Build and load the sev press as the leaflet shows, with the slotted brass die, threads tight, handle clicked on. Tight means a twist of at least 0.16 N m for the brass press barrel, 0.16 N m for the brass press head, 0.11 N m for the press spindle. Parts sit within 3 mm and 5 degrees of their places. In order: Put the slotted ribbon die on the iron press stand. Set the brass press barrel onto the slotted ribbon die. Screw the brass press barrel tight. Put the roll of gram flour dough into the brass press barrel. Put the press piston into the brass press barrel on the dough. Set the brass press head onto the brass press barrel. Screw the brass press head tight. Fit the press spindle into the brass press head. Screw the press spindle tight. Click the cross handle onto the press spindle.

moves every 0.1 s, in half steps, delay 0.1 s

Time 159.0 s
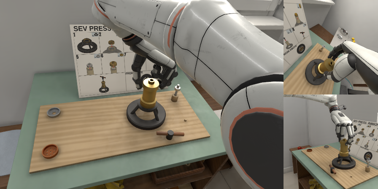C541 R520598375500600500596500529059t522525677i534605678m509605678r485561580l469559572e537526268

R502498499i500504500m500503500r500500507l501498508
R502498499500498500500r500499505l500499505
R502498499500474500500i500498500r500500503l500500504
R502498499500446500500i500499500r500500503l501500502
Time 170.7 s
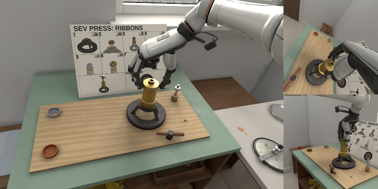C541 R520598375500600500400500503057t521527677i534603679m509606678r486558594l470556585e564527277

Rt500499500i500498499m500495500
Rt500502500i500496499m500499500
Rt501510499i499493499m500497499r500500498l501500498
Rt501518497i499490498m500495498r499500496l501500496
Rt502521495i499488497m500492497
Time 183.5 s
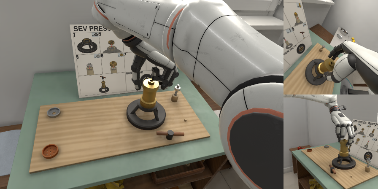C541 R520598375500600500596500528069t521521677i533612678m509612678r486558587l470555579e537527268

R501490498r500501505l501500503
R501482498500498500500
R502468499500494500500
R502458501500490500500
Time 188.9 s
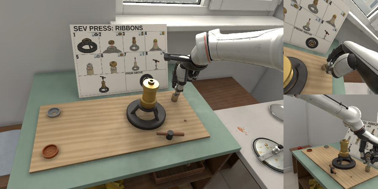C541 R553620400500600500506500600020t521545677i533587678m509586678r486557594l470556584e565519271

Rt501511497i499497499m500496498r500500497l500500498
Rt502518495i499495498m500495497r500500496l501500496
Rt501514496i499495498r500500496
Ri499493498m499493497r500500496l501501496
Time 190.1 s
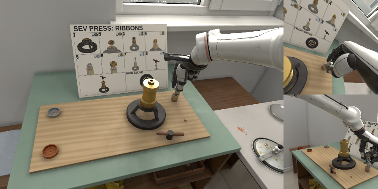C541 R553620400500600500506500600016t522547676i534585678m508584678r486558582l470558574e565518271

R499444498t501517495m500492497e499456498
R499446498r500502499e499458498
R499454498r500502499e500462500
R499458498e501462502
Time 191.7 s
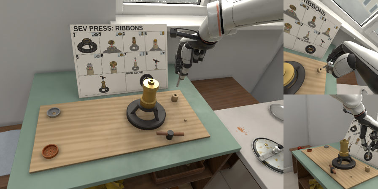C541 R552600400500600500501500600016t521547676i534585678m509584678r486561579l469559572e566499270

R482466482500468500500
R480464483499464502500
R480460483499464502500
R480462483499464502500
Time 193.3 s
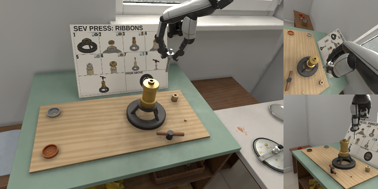C541 R534573386501600501413500550016t521547676i534585678m509584678r486561579l469559572e569500271

R464498471496464501500
R466500470498464501500
R467498472498466501500
R472500475498470501500
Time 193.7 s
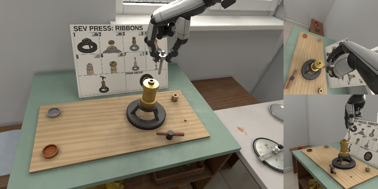C541 R527573380500600501403500525016t521547676i534585678m509584678r486561579l469559572e566504274

R477500478496474501500
R484500482496482501500
R488498489498488501500
R494498493
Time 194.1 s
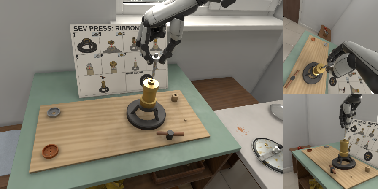C541 R521573376500600501400500502016t521547676i534585678m509584678r486561579l469559572e564508277

hold
hold
hold
hold
hold
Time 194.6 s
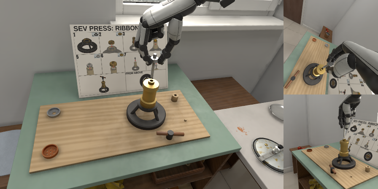C541 R520573375500600500400500500016t521547676i534585678m509584678r486561579l469559572e564509278

hold
R503504497
R503510497
R503516497
R501518498
R501516498
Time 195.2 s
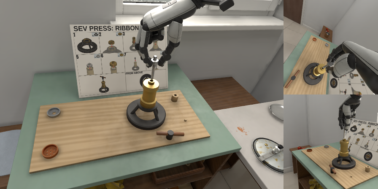C541 R521575375500600500400500500016t521547676i534585678m509584678r486561579l469559572e564509278

R501510498
hold
hold
hold
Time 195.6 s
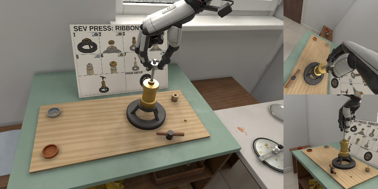C541 R521578375500600500400500500016t521547676i534585678m509584678r486561579l469559572e564509278

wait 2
R499500498500524500500t502517495i498490497
R501500498500550500500
R501500496502560499500
R501500496502566499500
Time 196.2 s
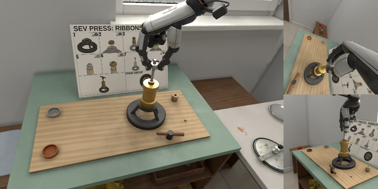C541 R521578375500600499401500517016t521547676i534585678m509584678r486561579l469559572e564503273

R501500496502572499500
R501500496502572499500
R501500496503564497500
R499500496503556497500
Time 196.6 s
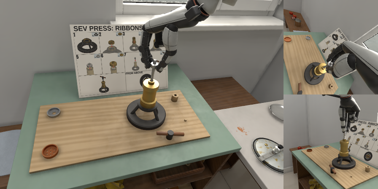C541 R521578375499600499427500568016t521547676i534585678m509584678r486561579l469559572e564489259

R499500496501550498500
R501500496501548498500
R501500496501546498500
R499500496501544498500
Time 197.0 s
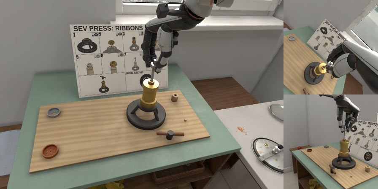C541 R521578375499600499454500589016t521547676i534585678m509584678r486561579l469559572e561484251

R499500496501544498500
R499500496501544498500
R499500496501546498500
R499500496499548498500
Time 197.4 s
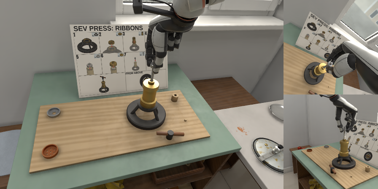C541 R520578374499600500489500599016t521547676i534585678m509584678r486561579l469559572e558482248

R499500496499548496500
R499500498501550496500
R499500498501564496500
R499500496499576498500
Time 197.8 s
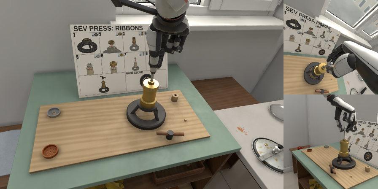C541 R520578374499600500521500598016t521547676i534585678m509584678r486561579l469559572e554483249

R498500499499582498500
R498498499499582496500
R498498499499578496500
R498500499499570498500
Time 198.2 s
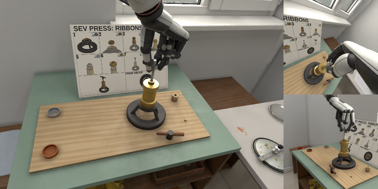C541 R520578374499600501577500563016t521547676i534585678m509584678r486561579l469559572e545492257

R499498498498564499500
R499498498498550499500
R499500498498528499500
hold
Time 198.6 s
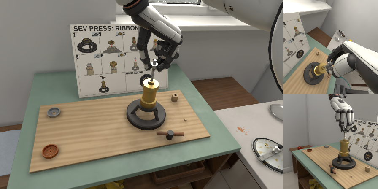C541 R520578374500600501597500526016t521547676i534585678m509584678r486561579l469559572e537507268

hold
Rt503514496i498492497m500493497
Rt501505499i499497499m500497499
Rt500499500i500501500m500501500
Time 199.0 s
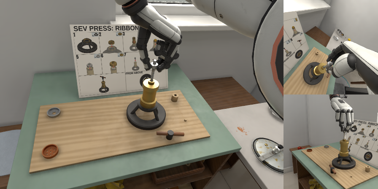C541 R520578374500600500597500525016t521547676i534585678m509584678r486561579l469559572e536509269

Ri500501500
Rt500498500i500501500m500502500
Rt500498500i500502500m500502500
Rt500495500i500505500m500506500r500499501l500499501
Rt500493500i500508500m500510500r500498506l501498505
Rm500508500r500498505l500498504
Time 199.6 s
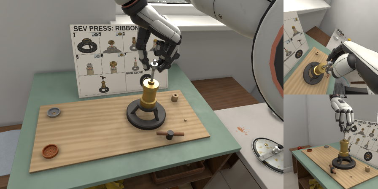C541 R520578374500600500597500525024t521544677i534590678m509588678r486561579l469559572e536510269

Ri500503500m500503500r500498509l501498508
R502498499500496500500r500499506l500499505
R502496499500476500500i500499500r500500505l501500504
R504496499500452500500r500500503l501500502
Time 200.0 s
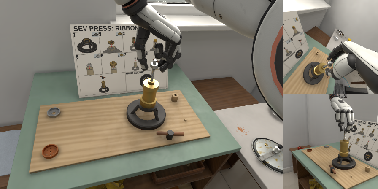C541 R520579374500600500597500526036t521538676i534596678m509595678r486558589l469556580e536509269

R504494499501438502500r500500503l501500502
R504494499501430502500l500500502
R504494499502424501500r500499502l500500502
R501496498503418503500l500499502
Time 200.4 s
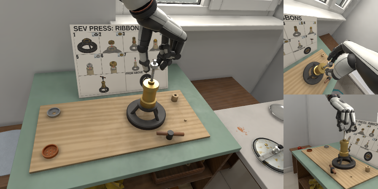C541 R520578375501600499577500564035t521538677i534595678m509595678r486558592l470556583e543495260

R501496498501414504500r500499501
R502496499501418504500
R504496499503434503500
R504496499503446503500l501500500
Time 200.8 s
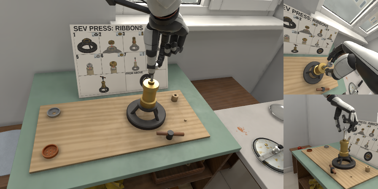C541 R520578375501600498525501597035t521538677i534595678m509595678r486557594l469555585e552485250

R503496497501452504500
R502496499501454504500
R502498499501456504500
R502496499501456504500
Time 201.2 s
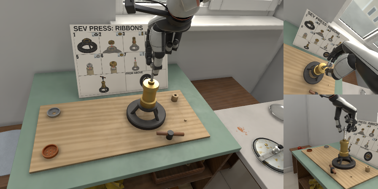C541 R520578374502600500486501599035t521538677i534595678m509595678r486557594l470555585e557482249

R502496499499456504500
R504498499499456504500
R502498499499454504500
R500496500501452504500
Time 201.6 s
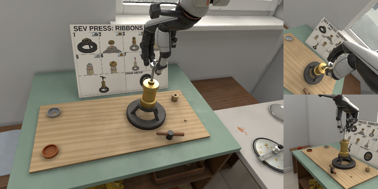C541 R520578375501600500454501589035t521538677i534595678m509595678r486557594l470555585e560484251

R502498499501450504500
R501498498499446502500
R502498499499436502500
R500498500499430502500
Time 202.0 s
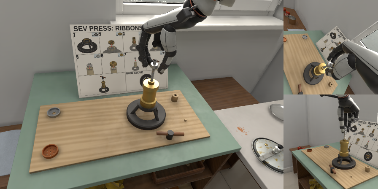C541 R520578375501600501428500570035t521538677i534595678m509595678r486557594l470555585e563488258

R502500499497430503500
R501500498497432503500
R501500498497436503500
R501498498496456501500
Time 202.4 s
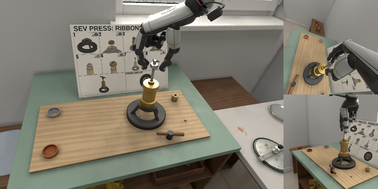C541 R520578375500600501402500519035t521538677i534595678m509595678r486557594l470555585e564501271

hold
R501498496498498501500
hold
hold
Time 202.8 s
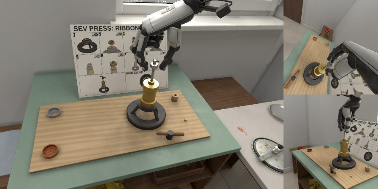C541 R520578375500600500400500500035t521538677i534595678m509595678r486557594l470555585e564509277

Rt501501500i500498500m500498500
Rt501505500i500495500m500494500
Ri500495500
Rt500504500i500495500m500494500
